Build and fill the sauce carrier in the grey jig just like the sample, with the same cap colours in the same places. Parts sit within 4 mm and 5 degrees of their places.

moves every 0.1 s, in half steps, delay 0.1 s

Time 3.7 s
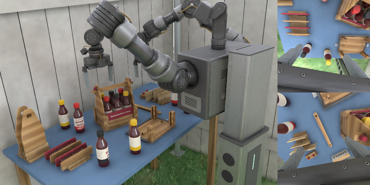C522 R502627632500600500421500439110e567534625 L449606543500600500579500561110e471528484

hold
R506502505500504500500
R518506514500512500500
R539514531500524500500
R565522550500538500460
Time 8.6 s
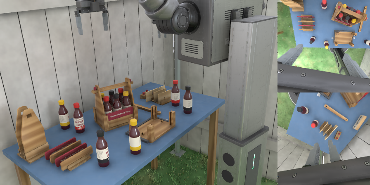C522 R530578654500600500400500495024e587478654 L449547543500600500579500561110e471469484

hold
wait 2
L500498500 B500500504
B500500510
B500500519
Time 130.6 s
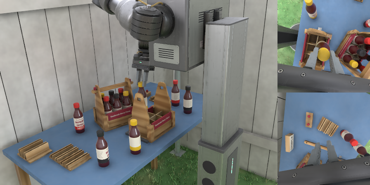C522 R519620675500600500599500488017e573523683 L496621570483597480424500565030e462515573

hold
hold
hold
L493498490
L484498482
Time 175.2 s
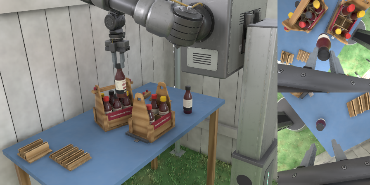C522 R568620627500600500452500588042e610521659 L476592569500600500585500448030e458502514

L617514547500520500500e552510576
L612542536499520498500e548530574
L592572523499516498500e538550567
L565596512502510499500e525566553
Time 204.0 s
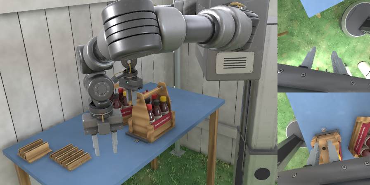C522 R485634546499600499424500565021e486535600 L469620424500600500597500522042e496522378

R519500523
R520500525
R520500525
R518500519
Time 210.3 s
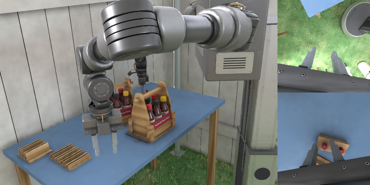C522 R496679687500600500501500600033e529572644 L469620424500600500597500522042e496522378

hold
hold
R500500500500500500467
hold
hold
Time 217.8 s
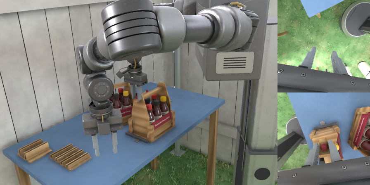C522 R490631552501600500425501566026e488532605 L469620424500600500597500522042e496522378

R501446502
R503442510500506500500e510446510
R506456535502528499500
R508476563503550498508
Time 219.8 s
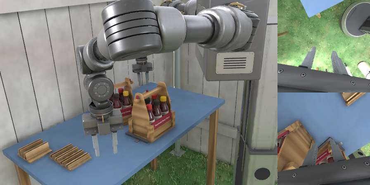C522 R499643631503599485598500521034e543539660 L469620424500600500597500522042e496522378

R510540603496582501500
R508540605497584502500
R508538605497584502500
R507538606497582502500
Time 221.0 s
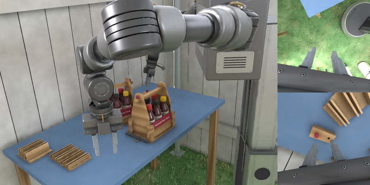C522 R504668695475597498505500400034e554558660 L469620424500600500597500522042e496522378

R500518510501508502500
hold
hold
hold
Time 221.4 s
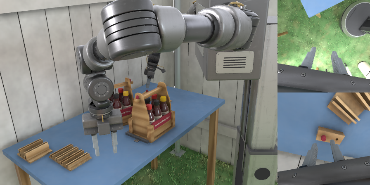C522 R504671697474597500499500400034e553561659 L469620424500600500597500522042e496522378

hold
R498510497502500499500
R496520498
R496532498
R499536498
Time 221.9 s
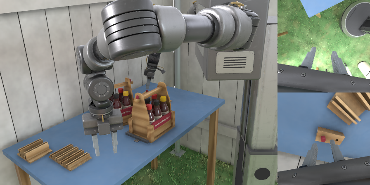C522 R504673697474597501499500400034e551564657 L469620424500600500597500522042e496522378

R502532499
R500522500
hold
R500502500
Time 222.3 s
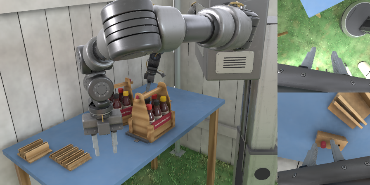C522 R504679697474597501499500400034e549570655 L469620424500600500597500522042e496522378

hold
R500500500500498500466
hold
hold
hold
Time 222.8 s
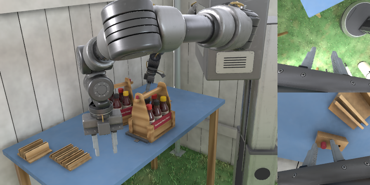C522 R504679697474597500500500400020e548570654 L469620424500600500597500522042e496522378

hold
hold
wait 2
R500486500
R502472499
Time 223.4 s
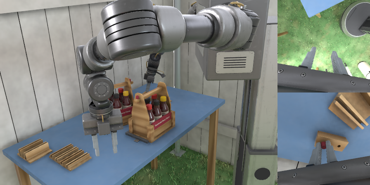C522 R504679697474597500500500400013e549569655 L469620424500600500597500522042e496522378

R502458499e515450524
R500452497
R499450491500498500500
R498450477500494500500
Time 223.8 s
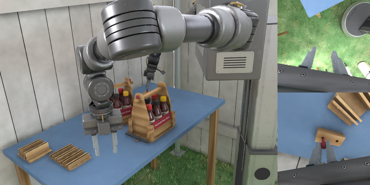C522 R503671697474597501500501400013e553559660 L469620424500600500597500522042e496522378

R493452446500484500500
R489450412499476498500
R486450390499470498500
R484448381497466500500
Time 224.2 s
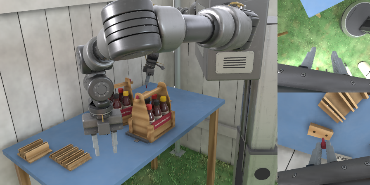C522 R502661684475597498512501401013e560548663 L469620424500600500597500522042e496522378

R483448377497464500500
R483450377497466500500
R485450378500466500500
R485450378500466500500
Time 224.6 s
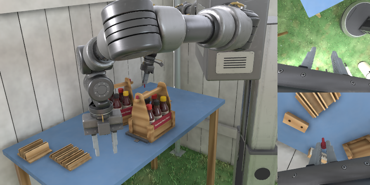C522 R499650659476597492535500406013e564544665 L469620424500600500597500522042e496522378

R485450378499464498500e480484500
R483450377497464500500
R483450380497466500500
R483450377499466498500
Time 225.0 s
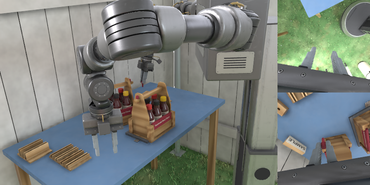C522 R496640635478597486557501418013e559541664 L469620424500600500597500522042e496522378

R485450378499466498500
R485450378500466500500
R486450377500466500500e421488478
R487450382499466498500e413484471
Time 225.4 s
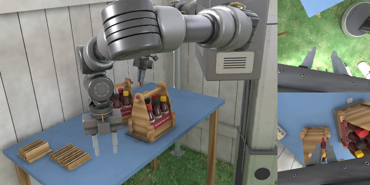C522 R493630610482597481574501433013e546540660 L469620424500600500597500522042e496522378

R486456394499470498500e415484467
R489464412499474498500e424484466
R495474437500482500500
R497482461500490500500
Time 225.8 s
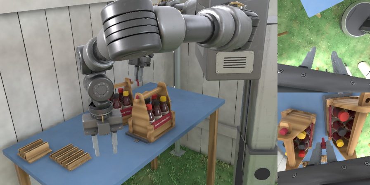C522 R491621590487597478586500450013e531537654 L469620424500600500597500522042e496522378

R499492481
R501498494498498501500
R500500500
hold
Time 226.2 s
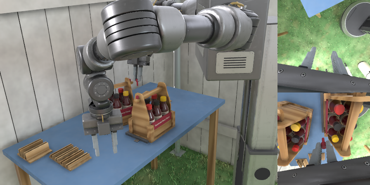C522 R491620587487597477588500452013e529537653 L469620424500600500597500522042e496522378

hold
B500500497
B500500488
B500500474
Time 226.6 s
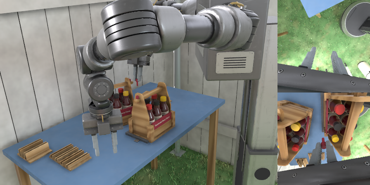C522 R491620587487597477588500452013e531537654 L469620425500600500598500522042e495522379

R502500503 B500500461
L499498506 B500500450
R502502506 L499498506 B500500440
R502500503 B500500432
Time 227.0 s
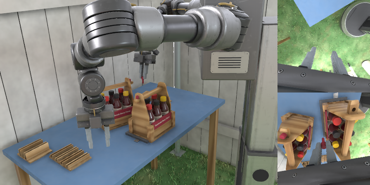C522 R502620599484597479581500441013e553537661 L460620441500600500600500509042e478522394

L501500502 B500500427
B500500425
B500500425
B500500426
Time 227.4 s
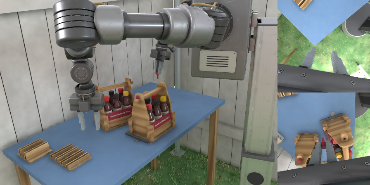C522 R522620614481597482568500427013e580537664 L450620467501600500600499490042e461522414

B500500432
B500500439
B500500449
B500500460
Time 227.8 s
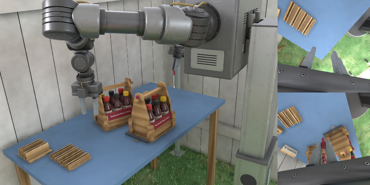C522 R549620626477596487550500413013e619537662 L445620499500600500595499468042e443522448

B500500473
R498500497 L499500496 B500500486
R496500498 L498500494
hold
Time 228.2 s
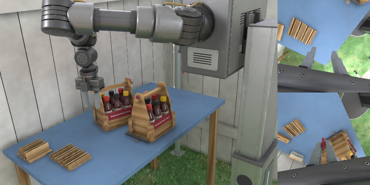C522 R557620629476596489544500410013e627537660 L445620509500600500592500461042e440522456

hold
hold
hold
R499500498
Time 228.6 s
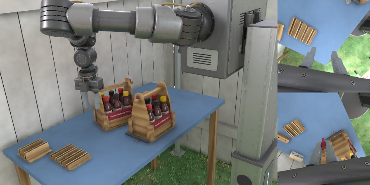C522 R557620628476597489544500410013e626537660 L445620508500600500592500461042e440522455

R489498488500496500500
R477494475500492500500
R455490451500484500500
R436486430500476500500
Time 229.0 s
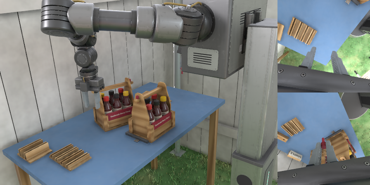C522 R554619625477597488547500412013e619537661 L445620508500600500592500461042e440522455

R421482414500470500500
R416482410499470498500e364484484
R418482409499470498500
R423484412500470500500
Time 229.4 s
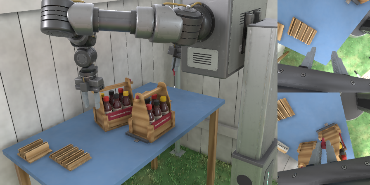C522 R538616608480597483564500423013e592534657 L445620508500600500592500462042e440522455

R435500426500474500500
R452518446498482501500
R474528470498490501500
R490526490
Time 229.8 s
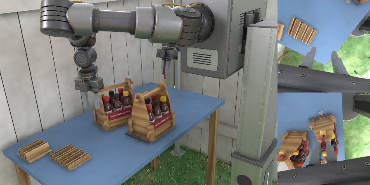C522 R527616595484597481575499434013e578535652 L444620508500600500592500461042e440522455

R500516500
hold
hold
hold
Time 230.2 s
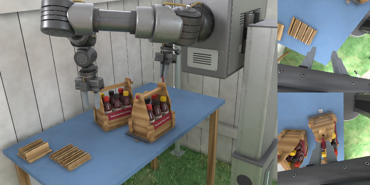C522 R525620594483597480576500435013e576538651 L445620509500600500592500461042e440522455

hold
R502510499
R502522499
R502526499
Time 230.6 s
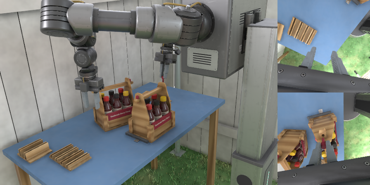C522 R525621593484597480576499435013e576540651 L445620508500600500592500461042e440522455

R500524500503498500500
R500526500
R499528498500500500500
R501528502e498512497
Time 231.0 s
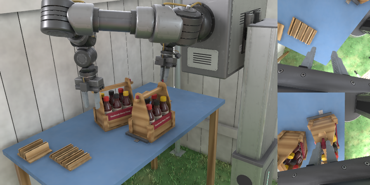C522 R525626593483597480577500436013e576543651 L445620508500600500592500462042e440522455

R501534502e494516495
hold
R494520499
R498500501
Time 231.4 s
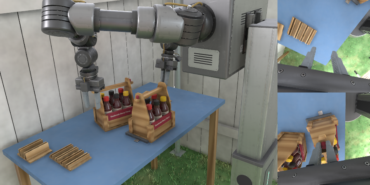C522 R525630593484597480576500435013e575545650 L445620509500600500592500461042e440522455

hold
hold
hold
hold
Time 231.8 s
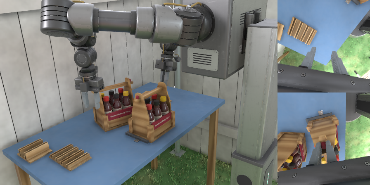C522 R526630593483597481576500435013e576545650 L445620508500600500592500462042e440522455

R498500501500500500513
hold
hold
hold
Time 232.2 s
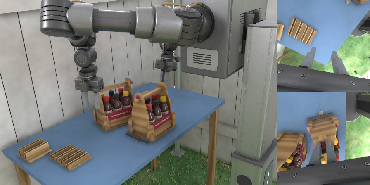C522 R525630593484597481576500435020e576545650 L445620508500600500592500462042e440522455

R500500500
hold
hold
hold
R500486500
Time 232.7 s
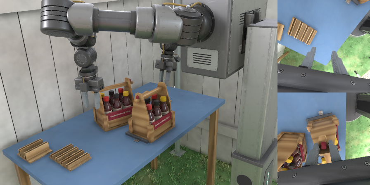C522 R525630593483597481576500435026e576545650 L445620508500600500592500461042e440522455

R500470500
R502448503
R507434507500500500524
R524430527
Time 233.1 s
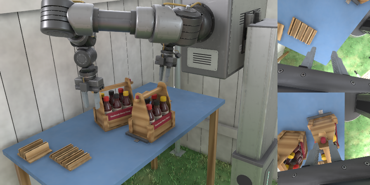C522 R526621594483597481576500435026e577539651 L445620508500600500592500461042e440522455

R541438547
R548452554
R545466549
R531480537
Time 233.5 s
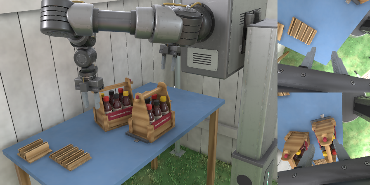C522 R534610604483597481576500435050e590531656 L445620508500600500592500461042e440522455

R519486523
hold
R501498502
hold
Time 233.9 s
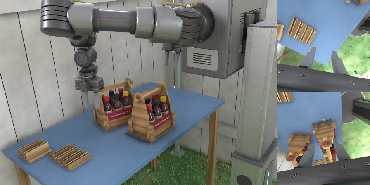C522 R537609607483597481576500435050e594530658 L445620508500600500592500462042e440522455

hold
hold
hold
hold
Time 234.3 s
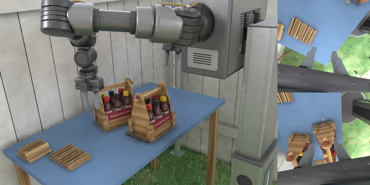C522 R537609607483597481576500435050e594530658 L445620509500600500592500461042e440522455

hold
hold
hold
hold
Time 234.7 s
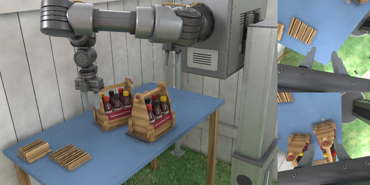C522 R537609607483597481576500435050e594530658 L445620508500600500592500461042e440522455

hold
hold
hold
hold
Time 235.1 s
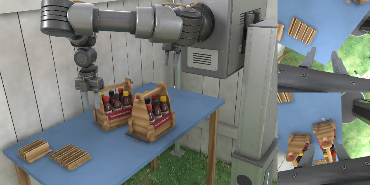C522 R537609607483597481576500435050e594530658 L445620508500600500592500461042e440522455

hold
hold
hold
hold
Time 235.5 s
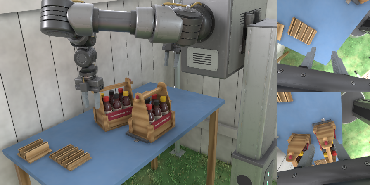C522 R537609607483597481576500435050e594530658 L445620508500600500592500461042e440522455

done
